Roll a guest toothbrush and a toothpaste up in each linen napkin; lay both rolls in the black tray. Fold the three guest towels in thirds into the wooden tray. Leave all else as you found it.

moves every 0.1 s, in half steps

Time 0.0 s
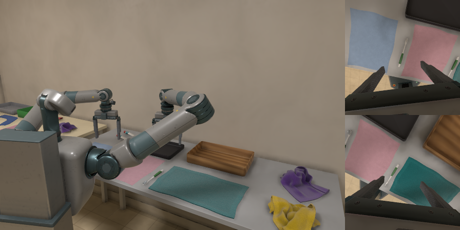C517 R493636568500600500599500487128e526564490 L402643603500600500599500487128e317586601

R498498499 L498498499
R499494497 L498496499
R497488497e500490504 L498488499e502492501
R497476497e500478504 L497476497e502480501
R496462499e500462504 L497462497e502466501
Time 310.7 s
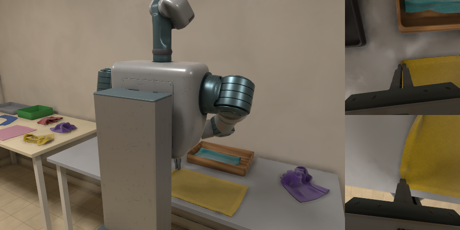C517 R479683533503600498590496457000e559594526 L509683582508600496590491458004e437564594

R503486499502500501500
R503480499501500503515
R500480500503500503500
R500484500501500503515
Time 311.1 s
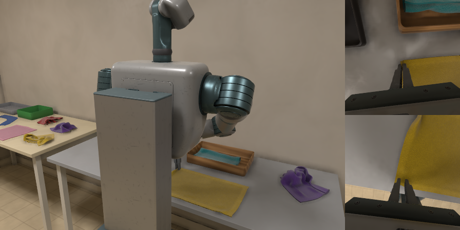C517 R480681533502600499590497457015e560594526 L509683582508600496590491458004e437564594

R500488500501500503500
R502490501501500503515
R502492501
R500494500
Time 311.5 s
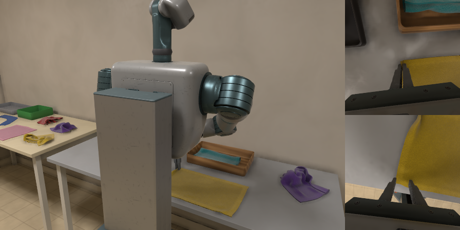C517 R480679534501600499590499457044e561593526 L509683582508600496590491458004e437564594

hold
hold
hold
R503504499
R503508497
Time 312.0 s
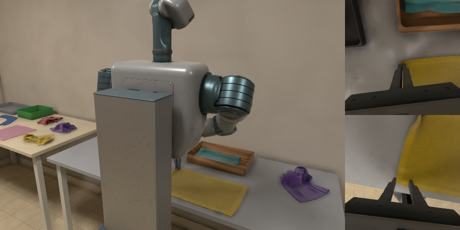C517 R479679534501600499590499457044e561593526 L509683582508600496590491458004e437564594

R505516498
R507520498
R507522498
R505518498
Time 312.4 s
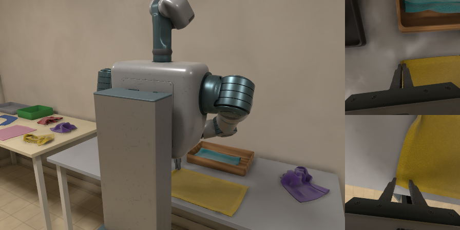C517 R480682534501600499590499457044e561594525 L509683582508600496590491458004e437564594

R503512497
hold
hold
R506504496
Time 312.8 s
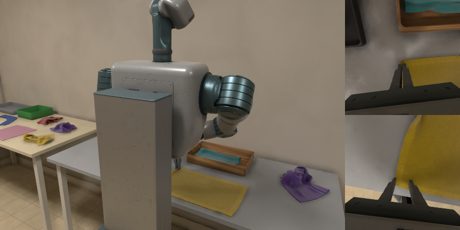C517 R480683534501600499590499457044e561595525 L509683582508600496590491458004e437564594

R509504495500500500494
hold
R509504495500500500496
R509504495
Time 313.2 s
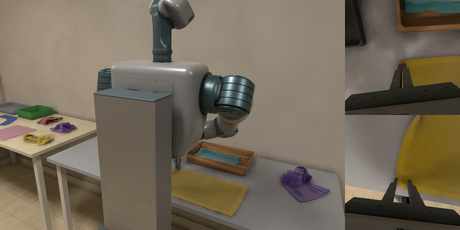C517 R481683533500600499590499457035e562595525 L509683582508600496590491458004e437564594

R509504495500500500495
R509504495
R509504495500500500496
R509504495
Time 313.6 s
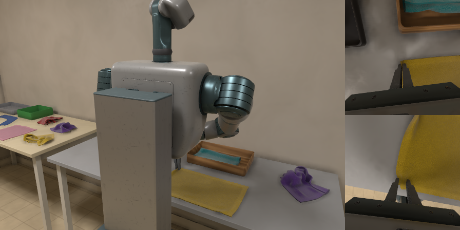C517 R482683533500600499591500458026e563595525 L509683582508600496590491458004e437564594

R509504495500500500495
R509504495
R509504495501500498496
R509504495
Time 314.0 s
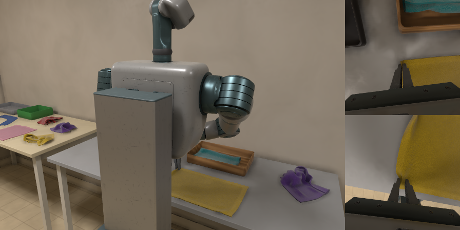C517 R483683533500600499591499458017e564595525 L509683582508600496590491458004e437564594

R509504495500500500495
R509504495500500500500
R509504495500500500496
hold
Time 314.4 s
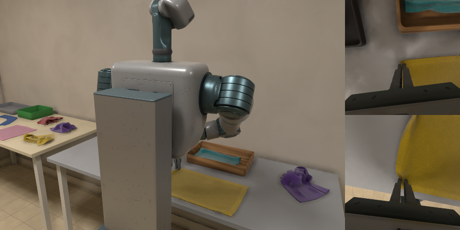C517 R484683532500600500591500458010e565594525 L509683582508600496590491458004e437564594

R507504494500500500496
hold
hold
R501508498
hold
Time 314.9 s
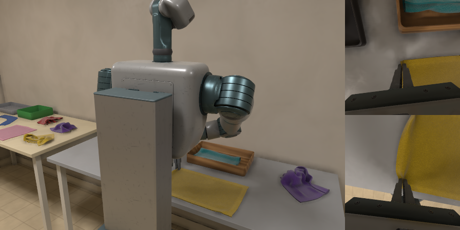C517 R484682532500600500591500458006e566594525 L509683582507600496590492458004e437564594

hold
R501508498500500500490
hold
hold
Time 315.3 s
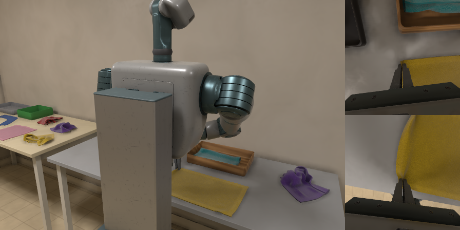C517 R484682532501600499591499458004e565594525 L509683582508600496590491458004e437564594

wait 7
R506498496499500497500 L505490493
R512486492498500495500 L511478489501500503500
R519472486497500492500 L520460487502500505500
R524456482497500492500 L526446482504502506500
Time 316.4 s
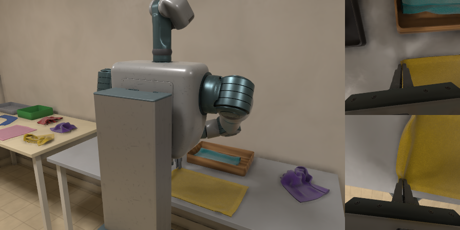C517 R486680531503600498591496458004e566593525 L511680581506600497590493458004e438563594

R527450481 L532440478503500508500
R529450481500500500500 L533442476505500509500e547464506
R531454480503500503500 L535446477504500510500e554464504
R532456478503500508500 L537450478504500510500
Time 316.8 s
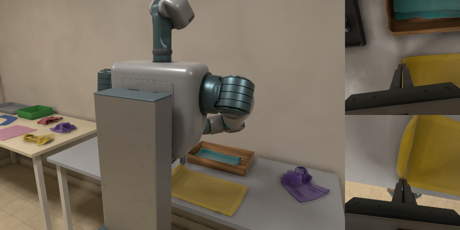C517 R491672528503600499591497458004e570589526 L516671578502600499590498457004e445557595

R535458477504500510500 L537452476504500510500
R535460477506500511500 L538456474506500511500
R535464477506500511500 L539458472506500511500
R535466477506500511500 L541460473506500511500
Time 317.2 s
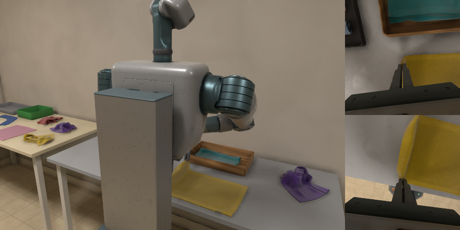C517 R496666525497600502591504458004e580586525 L522664574496600502590504457004e454553595

R535470477504500510500 L543464474506500511500
R537472476504500510500 L543466474506500511500
R538478474504500510500 L543472474506500511500
R540482475506500511500 L543480472506500513500
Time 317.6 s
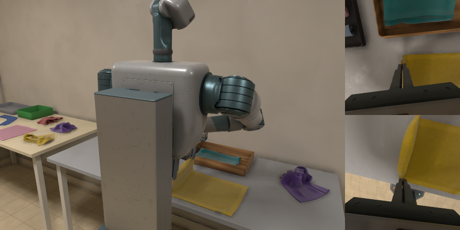C517 R502662522491599505590510458004e590584521 L529659571490599505590511458004e465550594

R541492473506500511500 L547492469506500513500
R543502472506500511500 L549502468507500514500
R544514470506500513500 L552514467508500512500
R546520471506500513500 L554522467508500512500
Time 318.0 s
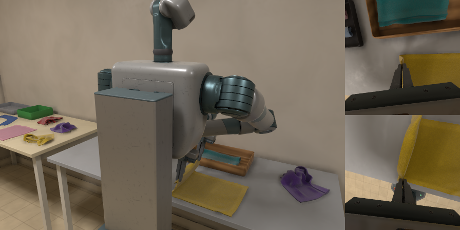C517 R509663518485598508589517459004e601585514 L537659566483598508589519458004e478551589

R544524470506500511500 L552528467506500511500
R543526472506500511500 L549530468507500509500
R538526474505500509500 L543532472505502509500
R535526477505502509500 L538532474506502507500
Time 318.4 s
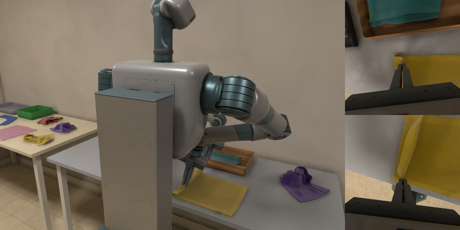C517 R516667514479597511588524459004e612588504 L545665561478597511588525459004e491556583

R530526479503500508500 L535532477504500506500
R527526481503500508500 L532534478504500506500
R526528482503500508500 L531538480504500506500
R526532482505500509500 L530542479506500507500
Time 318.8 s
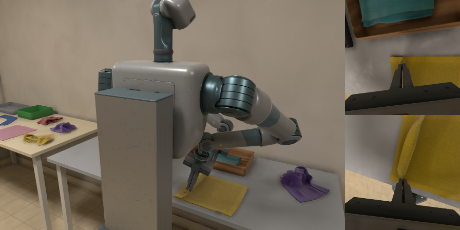C517 R521671511475596513587528459004e619590496 L551671558474596513587529459004e499561577

R526544482505500509500 L530550479505500509500
R526550484507500509500 L529554481507500509500
R518542488 L520542487
hold
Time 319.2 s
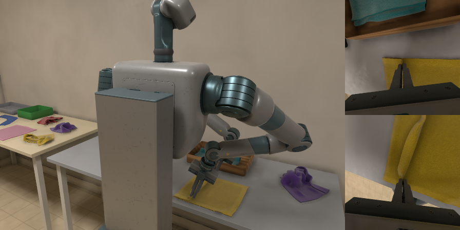C517 R525679509471594516586533460004e625593486 L555678555470594516585534460004e507569569

R501508496501500503500
hold
hold
hold
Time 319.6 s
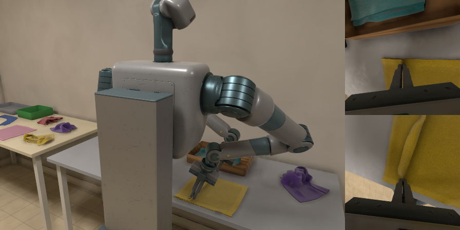C517 R525679508470594516585534460004e625593484 L556679555470594516585534460004e508569568

hold
L498500499499500502500
R496500500 L496500500
L495500502
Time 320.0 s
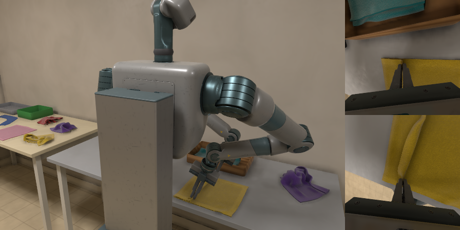C517 R525679508470594516585534460004e625593484 L556679555469594516585534460004e508570568

hold
hold
R496498499
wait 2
R498498499500500500511 L498498499500500500511
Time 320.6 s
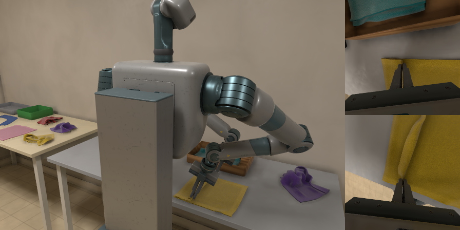C517 R525679508470594516585534460004e625593484 L555679556469594516585534460004e508570568

R498496499500500500526 L498496499500500500526
R501494498 L499494497
R501494496500500500507 L501492496501500498507
R509492493499500497500 L509490493
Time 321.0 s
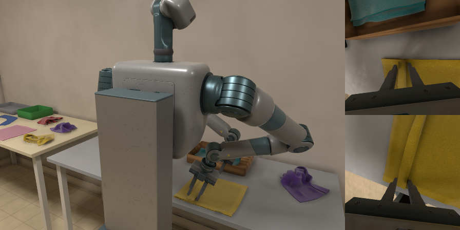C517 R525679508470594516585534460037e626593484 L556679555469594516585534460037e508569568

R516490487498500495507 L518488488500500496507
R526486482497500492500 L526486482496500494500
R535484477495500491500 L534484479495500491500
R540480475496500490500 L537480476494500489500
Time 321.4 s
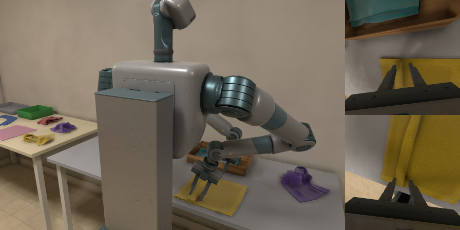C517 R529677506473595514586531460044e627591483 L560677553472595514586531459044e509569567

R543474472494500489500 L540474475494500487500e512482496
R545470468494500487500 L543470474494500487500e512480496
R547468467493500486500 L545466473494500487500
R551472464493500486500e524458494 L547470469493500486500
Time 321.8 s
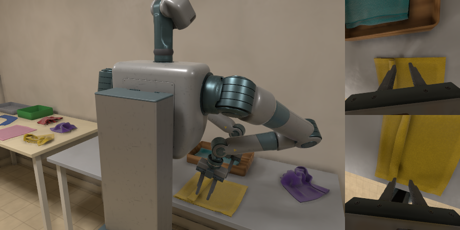C517 R537673501479597511588524459044e631586482 L567673549478597511588524459044e511566567

R556478462491500486500 L550476466493500486500
R566488457491500484500 L560486461491500484500
R576496450491500484500 L571494455491500484500
R587502444490500481500 L582502451491500484500
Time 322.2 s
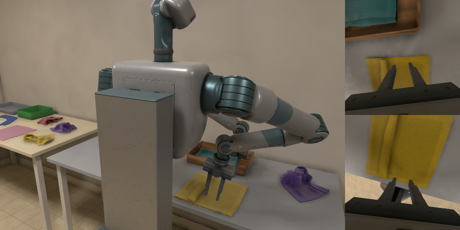C517 R547670495487599507589515458044e636580478 L576670544486599507589515458044e514565564

R591502444490500481500 L586504446492500482500
R580504450491500484500e536476441 L575504452491500484500
R563502460494500487500e528490440 L558502463494500487500
R537502476e518498455 L535500477
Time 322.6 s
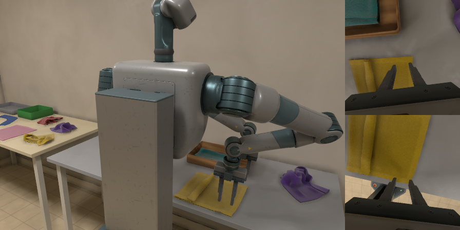C517 R561671487495600502590505457044e641577469 L589671536494600502590506457044e518568558

R517500490498500495500e510500476 L518500488498500495500
hold
hold
hold
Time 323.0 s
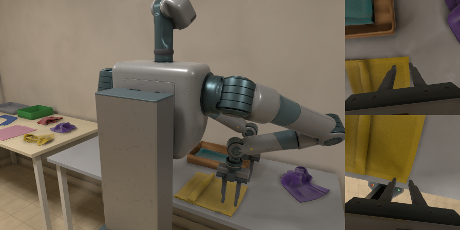C517 R563671486497600501590503457044e642577466 L592671535496600501590504457044e519569556

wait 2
L496496499
hold
R496498499 L496496500
hold
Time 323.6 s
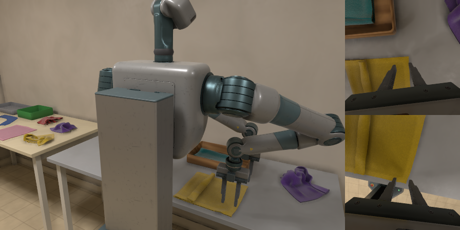C517 R563671486498600501590503457044e642577466 L592671535496600501590504457044e519569557

hold
hold
R491498505500500500494 L487496501500500500493
R481496514500500500487 L474496505501500498487
R466494527 L455494510
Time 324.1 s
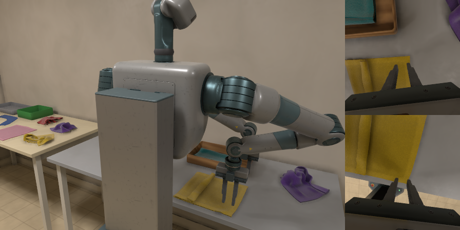C517 R562671487497600501590503457031e642577467 L590671535497600502590504457031e518569558

R450494540499500497494 L435494517499500497494
R434492553 L416492523
R424492562497500497494 L404492526497500497493
R416490566497500497500 L398490531
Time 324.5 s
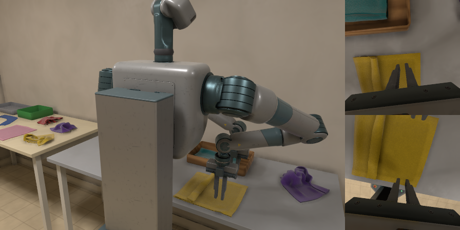C517 R552670495499600500590501457019e634581480 L577670539499600501590502457018e509566568

R412492566499500497493 L392492533497500497494
R409492561499500497500 L394492535
R411494557e418516592 L399494538498500499497
R408498552 L402498541
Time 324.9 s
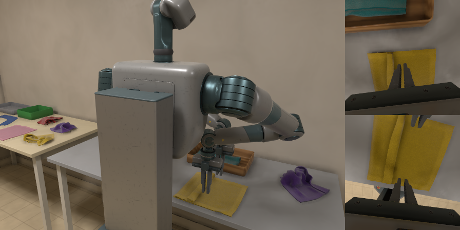C517 R538669505500600499590499457012e621585496 L561669545500600500590500457009e495563579

R407504551501500498497 L403504543
R405510549 L404510546
R406514547 L407514545
R421518537502500501500 L422518540
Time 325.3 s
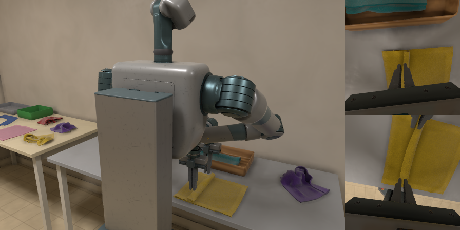C517 R523671513501600499590499457008e607589508 L546671552500600500590500457009e482562586

R439522530 L439522530500500500503
R463526518 L463526518500500500503
R482530508502500501503 L483530506500500500495
R496530500500500500503 L493530502
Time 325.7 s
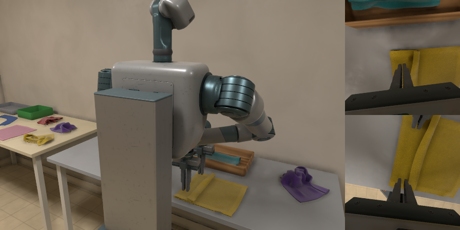C517 R517676517501600500590499457011e599593511 L540675556500600500590500457003e475564589

R501530498500500500496 L499530497
R504524495 L503524497
R509518493 L509518493
R515512489 L515512489
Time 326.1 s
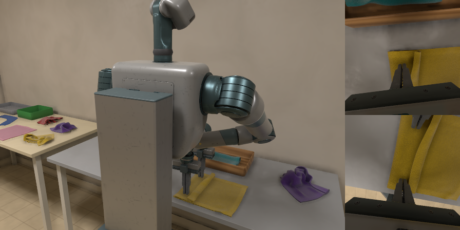C517 R518680516501600499590499457003e599595510 L540679555500600500590500457003e475567588

R522508487 L520508487
R526504484 L526502484
R526502484 L526500482
R528500483 L528498483e534500485
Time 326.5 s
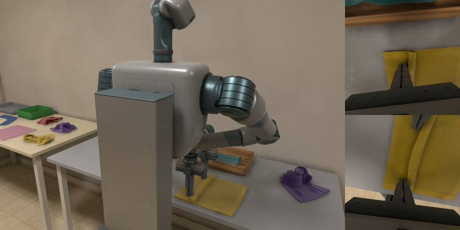C517 R522681514501600499590499457003e603595508 L544680553500600500590500457003e479569586

R528498483 L528498483
R529498481 L531498482
R531498480 L531498480
R534500479 L534498479
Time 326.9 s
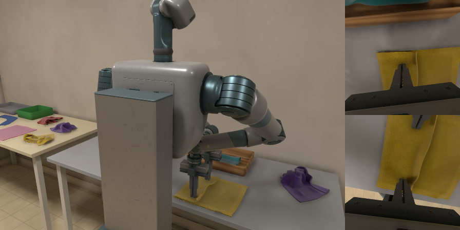C517 R527681511501600500590499457003e607594504 L549680550500600500590500457003e484569584

R537500478 L537498478
R537500476 L537498476
R537498476 L537498476
R537496476 L538498474
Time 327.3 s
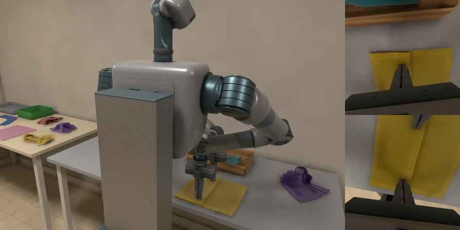C517 R533681508501600500590499457003e613592500 L556680547500600500590500457003e489570580

R540496475 L538498474
R543496472 L543496472
R549496470500500500509 L549494470500500500509
R556488462 L561486470
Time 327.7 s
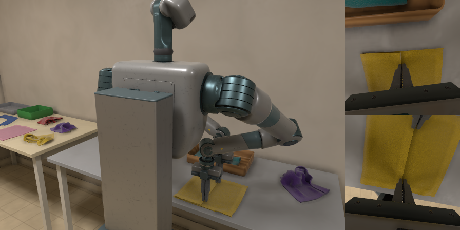C517 R540680504501600500590499457003e619590495 L563680543500600500590500457012e496571576

R565480455501500503517 L571478472502500501517
R571470446 L583470475
R573468441501500503524 L591468476503500503508
R572472438501500503500 L598470474
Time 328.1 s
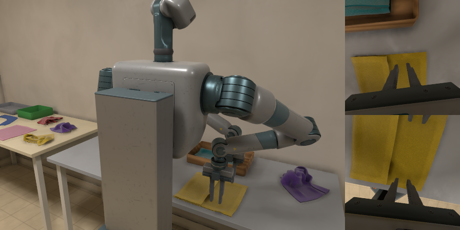C517 R552676495499600500590501457029e631585483 L577676539498600501590502457028e506570569

R572478438501500503508 L599478472501500503509
R561486444501500503500e557458415 L588484474501500503500
R549490453 L573490477
R529494471 L546492486
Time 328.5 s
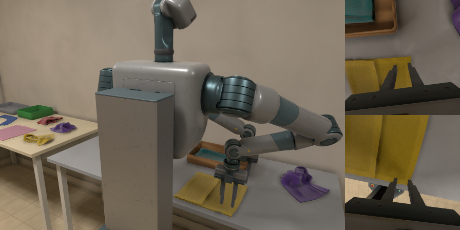C517 R562674487497600501590503457037e640579469 L591674535496600501590504457037e518571558

R513496484
hold
L500498500
hold
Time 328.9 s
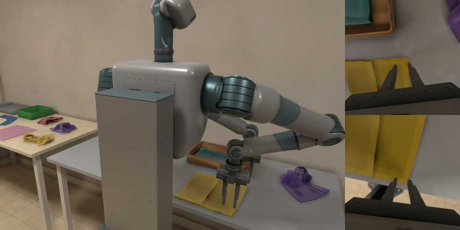C517 R563674486497600501590503457037e642578467 L593673535497600501590504457037e520571555

hold
R498504499 L496504499
R496512500500500500503 L496510499
R495522502499500497500 L494522500499500497500
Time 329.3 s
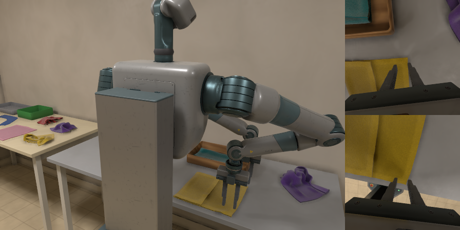C517 R563675486497600501590503457040e642578466 L593675534497600501590504457037e520572555

R493530502 L493530502500500496503
R493536502498500495500 L491536501
R493538502 L491538501498500495500
R495534502 L494532500
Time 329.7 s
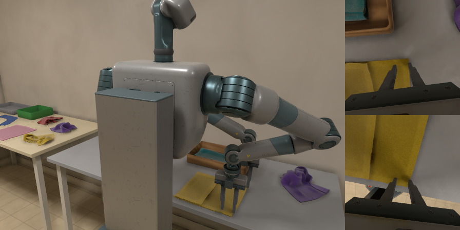C517 R563681486500600500590500457040e639582468 L592681535499600500590501457040e519575554

R495526502499500497500 L493524502
L496514500
hold
hold
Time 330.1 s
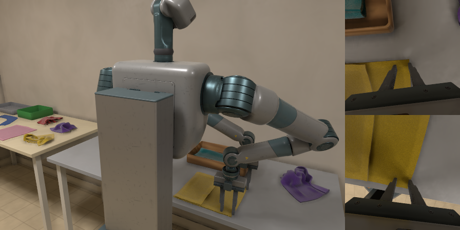C517 R562683486500600499590499457040e638584469 L592683535500600500590500457040e518578554

R498504499
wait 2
R496504500 L494502500
R493504502500500500495 L491502501500500500494
R492504503 L490502503
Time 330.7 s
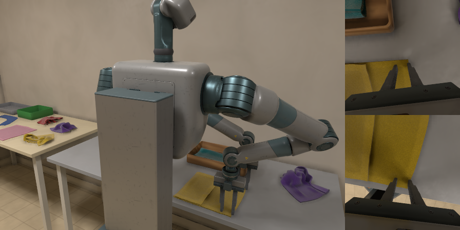C517 R562683487500600500590500457035e638584469 L592683535500600500590500457034e518578554

R492504503500500500490 L490502503500500500497
R492504503500500500496 L490502503
R493504502501500498497 L490502503500500500495
R493504502 L490502503
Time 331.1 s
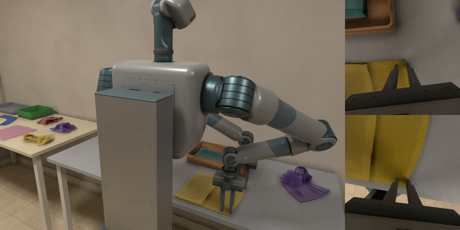C517 R561683487500600500590500457026e637584470 L591683535500600500590500457027e517578555

R493504502500500500497 L492502503500500500496
R493504502500500500500 L492502503
R493504502500500500494 L492502503500500500495
R493504502 L490502503
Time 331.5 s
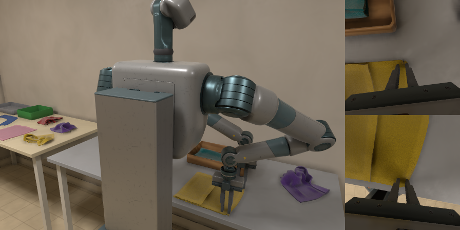C517 R560683487501600500591500458019e637585471 L590683536500600500590500457020e516577556

R493504502500500500496 L490502503500500500495
R492504503 L490502503
R493504502500500500495 L492502503500500500495
R493504502 L492502503
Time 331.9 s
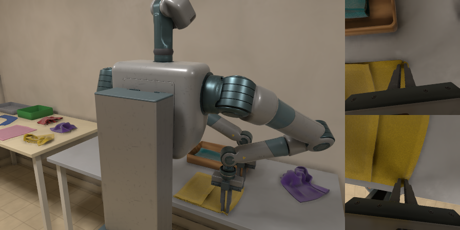C517 R560683488501600500591499458012e636585472 L589683536500600500590500457012e516577557

R493504502 L492502503
L492502503
hold
hold
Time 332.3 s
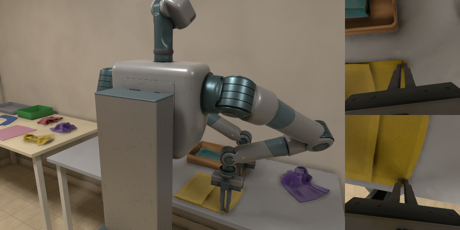C517 R560683488501600500591499458012e636586472 L589683536500600499590500457011e515577557

R494504498500500500497 L495502502502500501497
hold
R494504498
hold
R496504499499500502497 L495502502500500500497
